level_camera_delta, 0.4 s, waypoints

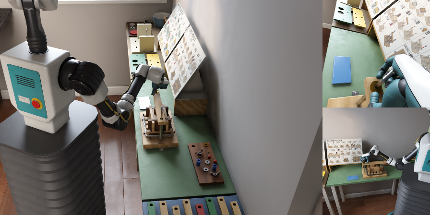R 1 1021 1623, -15 98 15, 39 -8 92, 17, tips 15 25 106, 17 68 109, 6 45 62, -10 43 56, -22 42 51. Base. Camera 1195, 2 57 82, 100 -3 0

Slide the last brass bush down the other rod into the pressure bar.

R501424499500501500499t502499500i500502499m500499507r500498507l501497505 B500500500
